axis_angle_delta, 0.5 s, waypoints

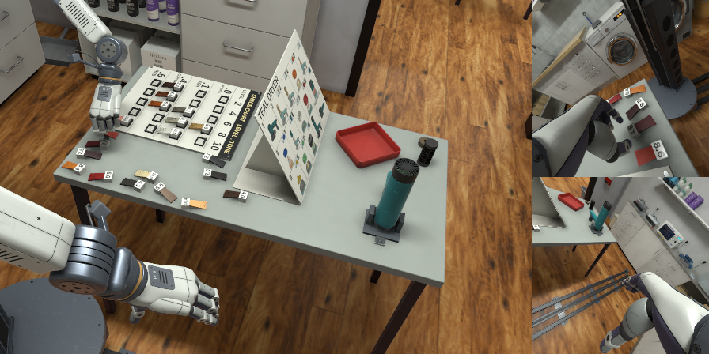R 418 -451 1087, 0 0 -100, 100 0 0, 96, tips 15 -12 123, 21 106 124, 4 106 125, -13 107 122, -28 104 102. L 324 266 858, 0 0 -100, 36 93 0, 20, tips 14 -22 124, 15 -71 125, 6 -44 74, -10 -41 66, -21 -39 60. Base. Camera 388 -856 1827, 25 64 -72, 96 -27 9

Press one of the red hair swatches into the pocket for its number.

right position: 0.0 0.0 -0.1
left position: -0.5 -0.4 -3.6; gripper: 1.4; thumb: 0.1 -0.4 0.1; index: 0.0 0.5 0.0; middle: 0.0 0.0 -0.1; ring: 0.0 0.0 0.0; little: 0.0 0.0 0.0
base: 0.0 0.0 0.0
